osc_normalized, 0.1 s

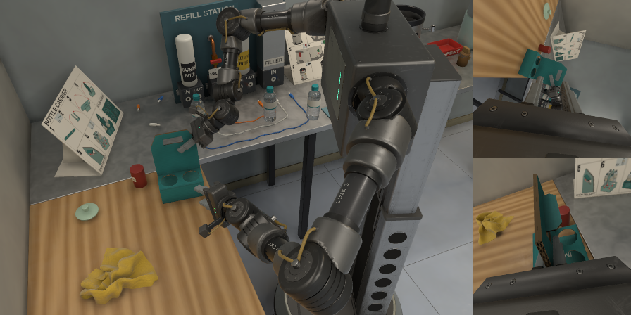R 609 -163 179, 80 19 -57, 23 -97 0, 6. L 503 170 281, 60 -71 -37, 24 -29 93, 36. Base. Camera 359 987 1144, 4 -75 -66, -100 0 -5

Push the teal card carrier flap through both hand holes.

[0.000, -0.003, -0.002, 0.000, 0.000, 0.000, 0.48, 0.000, 0.000, 0.000, 0.000, 0.000, 0.000, 0.35, 0.000, 0.000, 0.000]
